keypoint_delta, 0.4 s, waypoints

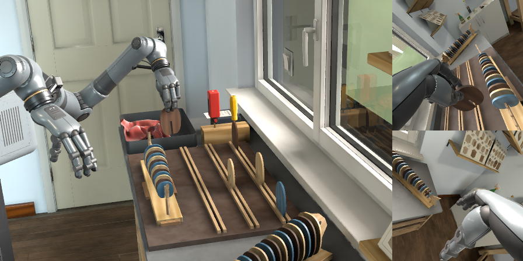R -303 519 1253, 0 100 0, 79 0 -61, 96, tips 17 -13 122, 29 106 123, 6 107 125, -18 107 121. L -130 646 2008, 9 99 -11, -41 14 90, 0, tips 16 -41 123, 24 -57 124, 6 -56 124, -13 -42 57. Base. Camera 1727, -2 34 94, 100 5 0

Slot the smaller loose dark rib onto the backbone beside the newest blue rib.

R499500499 L445521500495501495484500492t506464480i499518491m500519489r500499499 B500500500
